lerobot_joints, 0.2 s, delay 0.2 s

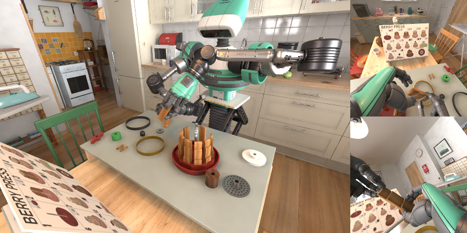R joints 67 21 -104 111 -42 -114 153, 484 2 273, 95 26 -16, 31 -77 56, 22, tips 15 29 124, 24 66 125, 6 66 125, -10 43 56, -22 42 51. L joints 117 53 -102 119 77 -58 101, 496 61 351, 0 -57 -82, -95 -26 18, 31, tips 15 -23 124, 24 -69 126, 7 -69 126, -10 -40 66, -21 -39 60. Torso joints 280. Base. Camera 902 507 595, -62 -64 -45, -71 71 -3
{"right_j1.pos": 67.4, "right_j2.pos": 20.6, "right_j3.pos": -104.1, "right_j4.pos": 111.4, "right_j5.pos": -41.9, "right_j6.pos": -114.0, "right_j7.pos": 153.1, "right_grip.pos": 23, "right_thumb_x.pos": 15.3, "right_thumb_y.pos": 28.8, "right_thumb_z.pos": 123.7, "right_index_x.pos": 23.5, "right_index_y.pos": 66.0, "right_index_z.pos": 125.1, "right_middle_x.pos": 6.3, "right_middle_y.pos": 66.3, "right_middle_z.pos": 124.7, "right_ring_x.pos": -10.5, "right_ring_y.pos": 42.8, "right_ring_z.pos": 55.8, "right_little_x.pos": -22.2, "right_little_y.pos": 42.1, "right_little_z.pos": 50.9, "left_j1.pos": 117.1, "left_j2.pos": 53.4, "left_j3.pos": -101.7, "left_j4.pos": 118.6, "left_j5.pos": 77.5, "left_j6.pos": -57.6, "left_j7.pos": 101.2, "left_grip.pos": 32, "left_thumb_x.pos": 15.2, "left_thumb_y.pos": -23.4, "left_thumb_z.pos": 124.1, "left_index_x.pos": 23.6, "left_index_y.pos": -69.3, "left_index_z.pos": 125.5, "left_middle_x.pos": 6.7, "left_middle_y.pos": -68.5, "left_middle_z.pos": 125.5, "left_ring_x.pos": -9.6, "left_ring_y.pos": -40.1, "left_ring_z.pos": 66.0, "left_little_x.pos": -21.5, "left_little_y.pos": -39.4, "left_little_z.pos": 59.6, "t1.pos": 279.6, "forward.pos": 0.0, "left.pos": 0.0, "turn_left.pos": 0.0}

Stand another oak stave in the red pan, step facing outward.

{"right_j1.pos": 67.4, "right_j2.pos": 20.5, "right_j3.pos": -104.1, "right_j4.pos": 111.4, "right_j5.pos": -42.0, "right_j6.pos": -114.1, "right_j7.pos": 153.1, "right_grip.pos": 8, "right_thumb_x.pos": 18.2, "right_thumb_y.pos": 54.9, "right_thumb_z.pos": 114.6, "right_index_x.pos": 21.8, "right_index_y.pos": 53.1, "right_index_z.pos": 121.0, "right_middle_x.pos": 5.4, "right_middle_y.pos": 54.3, "right_middle_z.pos": 119.7, "right_ring_x.pos": -10.2, "right_ring_y.pos": 42.4, "right_ring_z.pos": 55.9, "right_little_x.pos": -21.8, "right_little_y.pos": 42.1, "right_little_z.pos": 50.9, "left_j1.pos": 115.7, "left_j2.pos": 51.5, "left_j3.pos": -102.3, "left_j4.pos": 118.3, "left_j5.pos": 75.5, "left_j6.pos": -57.3, "left_j7.pos": 103.6, "left_grip.pos": 18, "left_thumb_x.pos": 15.2, "left_thumb_y.pos": -29.3, "left_thumb_z.pos": 124.2, "left_index_x.pos": 23.6, "left_index_y.pos": -59.5, "left_index_z.pos": 125.6, "left_middle_x.pos": 6.7, "left_middle_y.pos": -58.8, "left_middle_z.pos": 125.6, "left_ring_x.pos": -9.6, "left_ring_y.pos": -40.1, "left_ring_z.pos": 65.4, "left_little_x.pos": -21.4, "left_little_y.pos": -39.5, "left_little_z.pos": 59.5, "t1.pos": 279.7, "forward.pos": 0.0, "left.pos": 0.1, "turn_left.pos": 0.0}
